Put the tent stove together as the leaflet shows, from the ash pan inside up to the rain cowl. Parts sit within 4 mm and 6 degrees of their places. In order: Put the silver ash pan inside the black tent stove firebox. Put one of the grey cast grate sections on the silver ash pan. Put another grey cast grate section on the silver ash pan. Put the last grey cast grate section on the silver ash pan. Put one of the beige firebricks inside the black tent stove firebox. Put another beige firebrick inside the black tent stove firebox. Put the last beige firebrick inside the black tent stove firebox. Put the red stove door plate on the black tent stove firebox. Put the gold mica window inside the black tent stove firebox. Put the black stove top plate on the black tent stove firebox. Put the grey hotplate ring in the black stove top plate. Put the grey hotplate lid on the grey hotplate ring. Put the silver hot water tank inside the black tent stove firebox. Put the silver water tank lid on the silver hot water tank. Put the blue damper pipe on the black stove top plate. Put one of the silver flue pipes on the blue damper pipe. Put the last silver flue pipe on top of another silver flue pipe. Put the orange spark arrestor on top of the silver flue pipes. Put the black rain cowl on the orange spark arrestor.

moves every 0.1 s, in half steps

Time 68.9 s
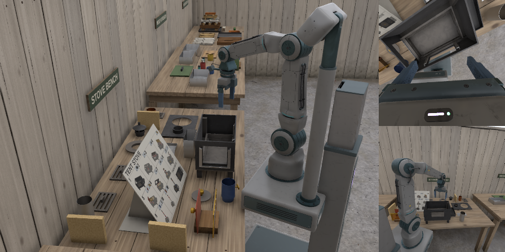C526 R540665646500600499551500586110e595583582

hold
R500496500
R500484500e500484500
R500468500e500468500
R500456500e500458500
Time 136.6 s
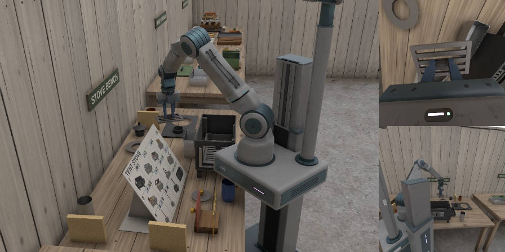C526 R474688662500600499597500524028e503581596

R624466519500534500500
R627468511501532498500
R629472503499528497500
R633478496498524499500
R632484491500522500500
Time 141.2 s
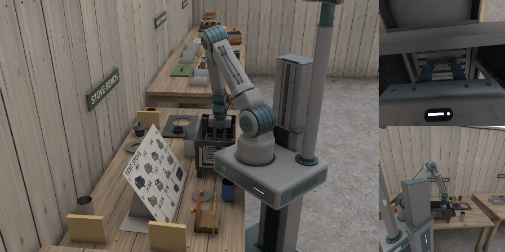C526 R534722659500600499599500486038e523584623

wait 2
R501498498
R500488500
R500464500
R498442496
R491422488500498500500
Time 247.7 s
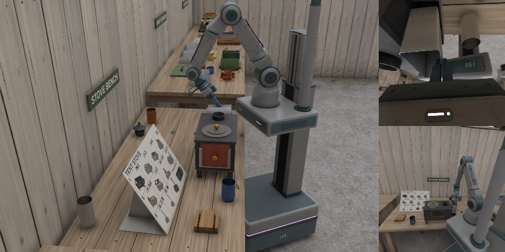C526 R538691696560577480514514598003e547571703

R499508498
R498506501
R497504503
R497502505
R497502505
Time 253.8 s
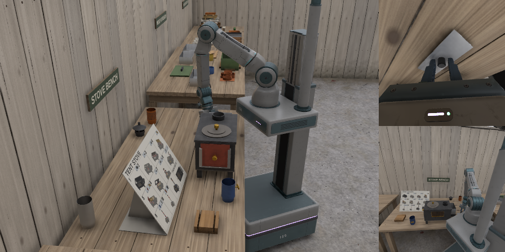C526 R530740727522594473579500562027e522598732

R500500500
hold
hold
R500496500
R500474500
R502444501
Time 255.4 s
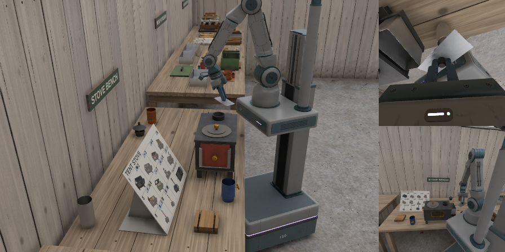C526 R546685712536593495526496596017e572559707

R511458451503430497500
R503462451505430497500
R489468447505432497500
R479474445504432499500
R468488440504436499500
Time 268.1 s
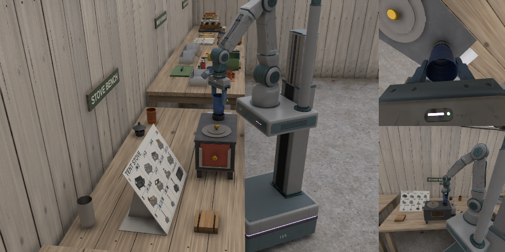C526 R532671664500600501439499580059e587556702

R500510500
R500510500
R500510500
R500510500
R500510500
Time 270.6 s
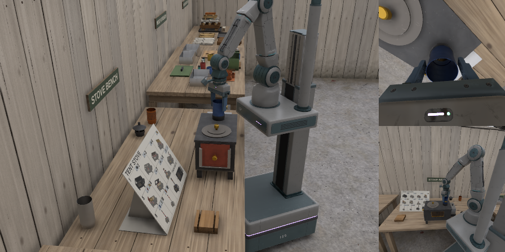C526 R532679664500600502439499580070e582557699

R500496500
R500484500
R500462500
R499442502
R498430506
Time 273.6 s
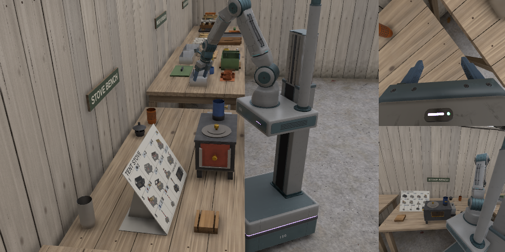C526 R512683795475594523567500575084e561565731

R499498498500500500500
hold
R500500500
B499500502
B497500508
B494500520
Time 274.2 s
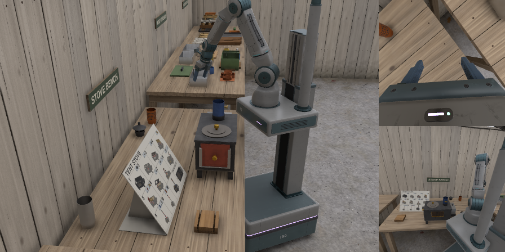C526 R512683795475594523566500575084e561565730

R501500498 B490500533
R499500498 B487499545
B484499554
B481499561
B478499567
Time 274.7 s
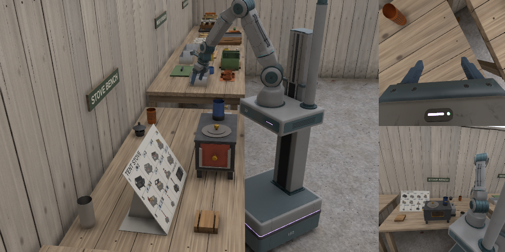C526 R506683779471594518552500585084e566565725

R500498500 B477498573
B476498578
R499500497 B476498579
B475498578
B476498577
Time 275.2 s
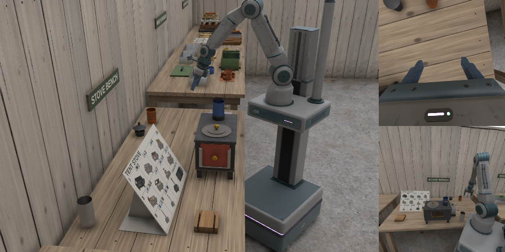C526 R504683753467594509526500597084e577565717

B477498574
B479498568
B481499560
B483499551
R500500503 B486499542
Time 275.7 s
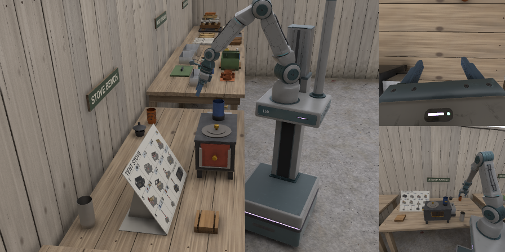C526 R508683730466594501502500600084e587565713

B490499533
B494499521
B497499510
R498500501 B502499503
B508499502
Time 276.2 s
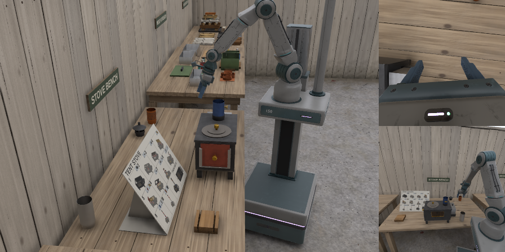C526 R510683724466594499495500600084e590565713

B515499504
B522500508
B528500511
B534500513
B540500513
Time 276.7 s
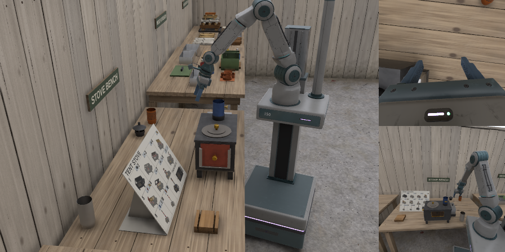C526 R505683711466594498493500600084e585565701

R500500500 B546501515
B551501517
B555501517
B559501517
B564501518
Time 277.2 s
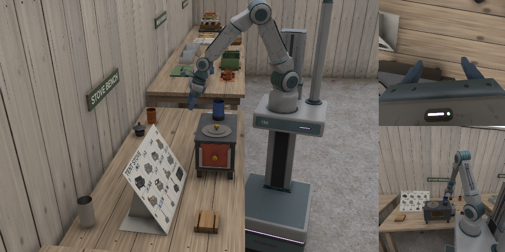C526 R495683679466594496488500599084e576565673

B567502518
B569502519
B571502519
B573502517
B574502517
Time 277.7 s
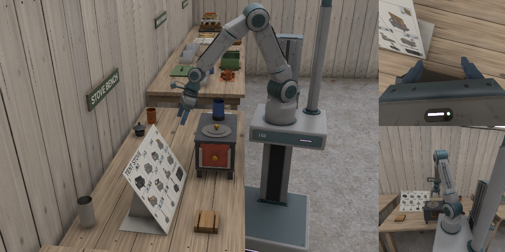C526 R484683635467594494482500598084e565565634

B574502517
B573502516
B572502516
B571502515
B569501515
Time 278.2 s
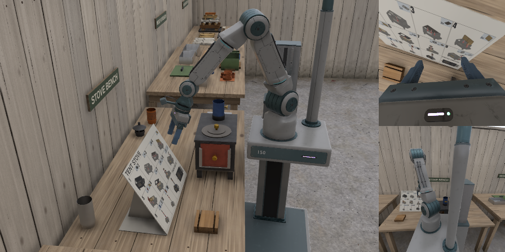C526 R477683588467594492475500597084e557565593

B565501514
B561501514
B558501514
B554501512
B549501511
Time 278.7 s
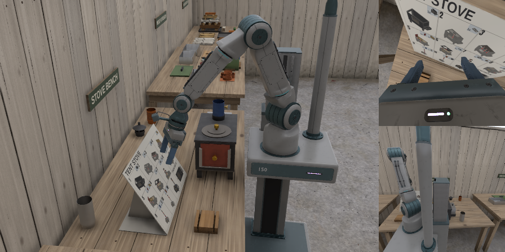C526 R472683550468594490470500595084e553565559

B543501510
B537501508
B532501507
B526501505
B519500503
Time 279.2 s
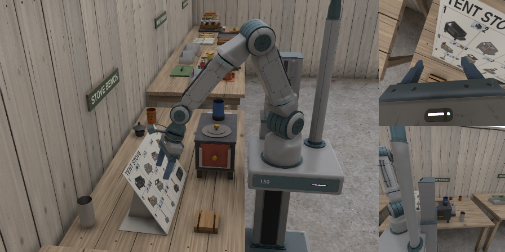C526 R471683526468594489467500594084e551565538

B512500501
hold
hold
hold
hold
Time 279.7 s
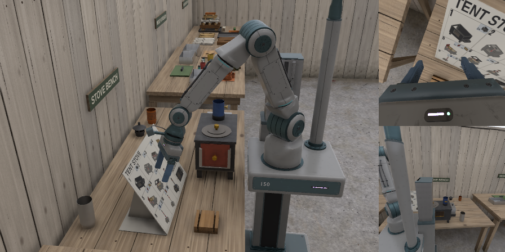C526 R470683524468594489467500594084e550565535

hold
hold
hold
R490470500 B500500500
R476442502
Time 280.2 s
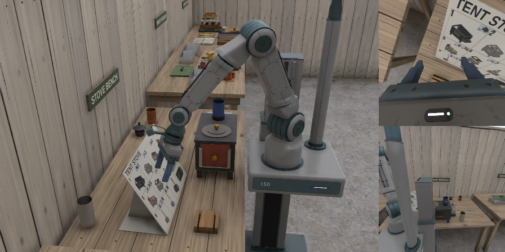C526 R469681523468594489466500594084e551565535

R451438504500502500500
R425454506
R397474507500504500500
R381490509500504500500
R372506509500506500500
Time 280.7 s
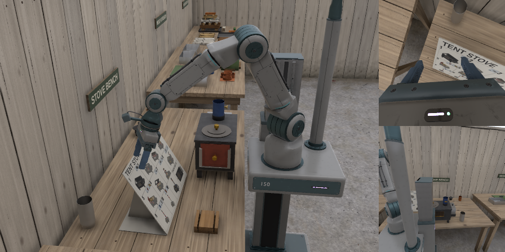C526 R448670525468594490469500595084e542570533

R369516510
R370526509499506502500
R373536511499506502500
R381550509500506502500
R389562509
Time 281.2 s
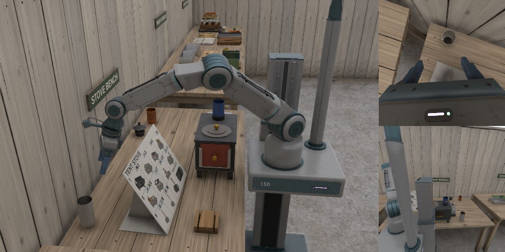C526 R413678528468594492474500597084e515594531

R403576507499502502500
R421586507499502502500
R444594506
R463596501
R480580501
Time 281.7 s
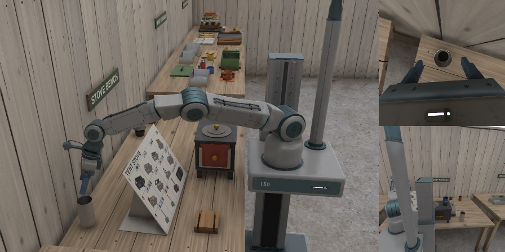C526 R394701530467594492475500597084e499623535

R492558500500502500500
R498530499
hold
hold
hold
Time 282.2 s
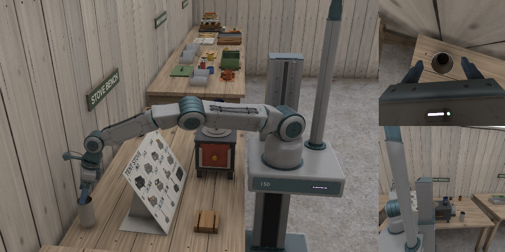C526 R393709530467594492476500597084e497629535

hold
R500524502
R499550502
R498560500
R500552500
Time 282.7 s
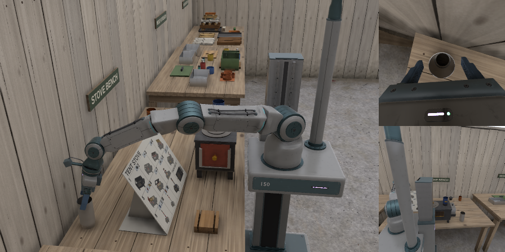C526 R393718530467594492476499597084e496634536

R502538500
R500524500498500500483
R500512500
hold
hold
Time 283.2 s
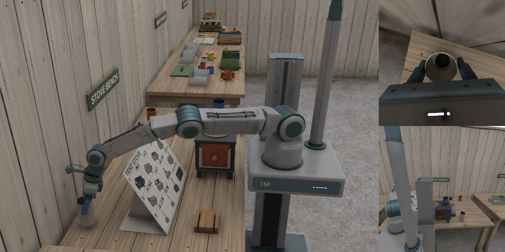C526 R393724530467594492476500597067e495638537

R500500500502500501460
R500500500502500501460
R500500500500500500490
R500500500498500500490
R500496500500500500490
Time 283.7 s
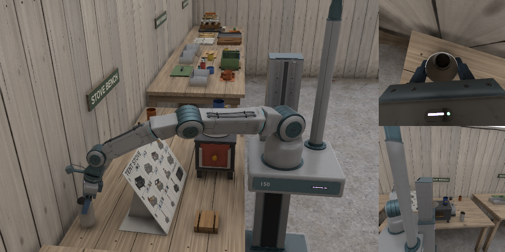C526 R393724530467594492476500597059e495637536

R500474498
R501448498
R509418494
R515402486500498500500
R525392475e531418474
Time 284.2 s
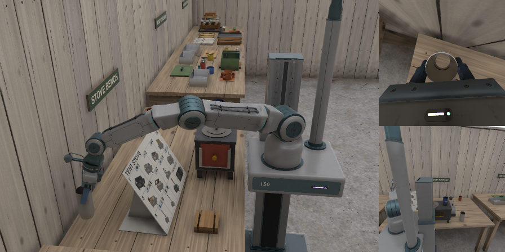C526 R395708529467594492476499597059e498626534

R537394464500498500500
R551398455500496500500
R562406450500494498500
R573416445500492498500
R581424443500492500500
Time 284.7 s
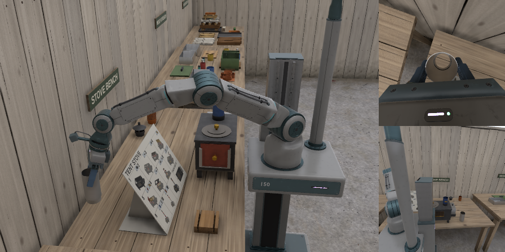C526 R409683516467594490471500596059e512601526

R591432445500490500500
R598440447500490500500
R604448452502488500500
R609454459501488498500
R616458468500488498500
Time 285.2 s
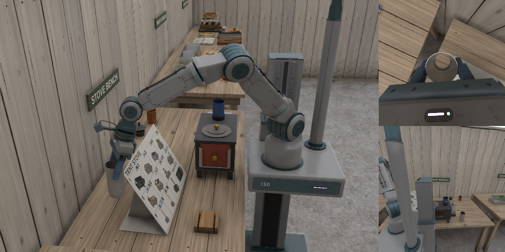C526 R435667503468594487462499592059e535579522

R618462477500488498500
R620466487500488500500
R622472493500488500500
R618482502500490498500
R609494506501494498500
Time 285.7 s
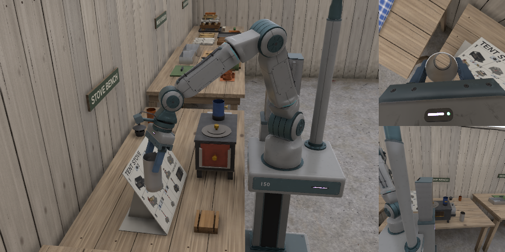C526 R468659499470594483452500588059e559563532

R580514509502496500500
R551528506
R521522503
R506508501
hold
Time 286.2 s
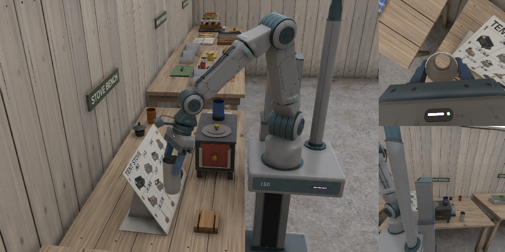C526 R480663500470594484450499587059e566560537

hold
hold
hold
B498500499
B493500498
B485500495
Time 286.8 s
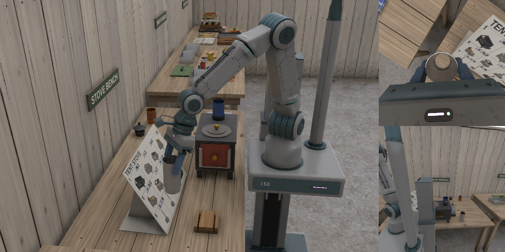C526 R480664502470594484451499587059e566560538

B476500493
B467500490
B460500489
B454501486
B448501484
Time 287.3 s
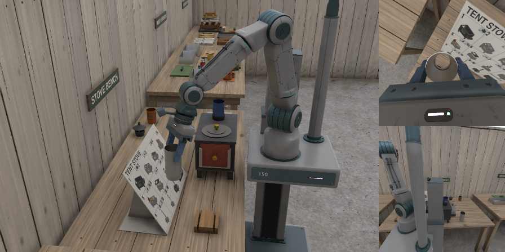C526 R480663524470594485454499589059e568560557

B442501484
B437501484
B434501482
B432501480
R501498502 B430501480
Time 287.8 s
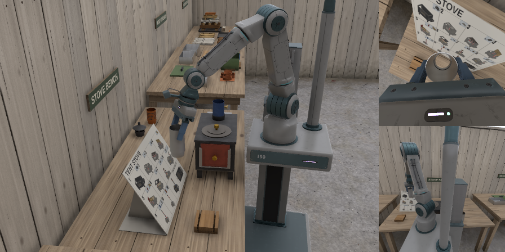C526 R483663565469594487460499592059e573560591

B428502479
B428502479
B430501480
B432501483
B435501482
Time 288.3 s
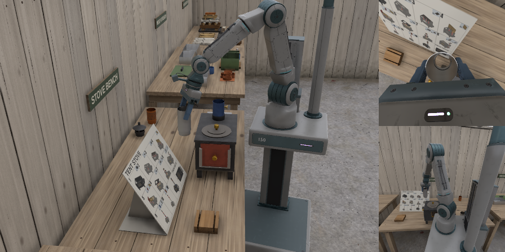C526 R490663610468594489467499594059e581560630

B439501482
R499500498 B444501484
B450501486
B456501487
B463501490
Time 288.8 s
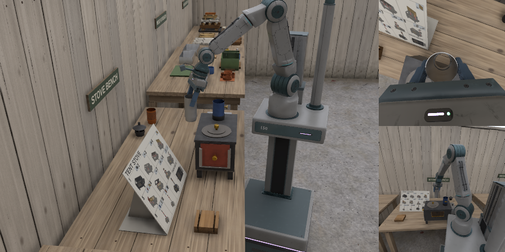C526 R497663645467594491473500596059e589560659

B471501493
B479500496
B487500497
B493500497
B489500487
